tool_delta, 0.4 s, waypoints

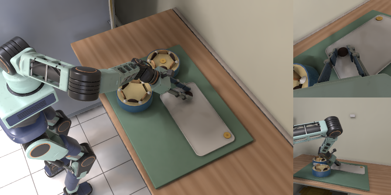R 192 1138 832, 79 61 4, 5 -1 -100, 40. Camera 1180, 1 82 58, 100 -1 0

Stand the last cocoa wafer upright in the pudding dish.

R504501496500500501499
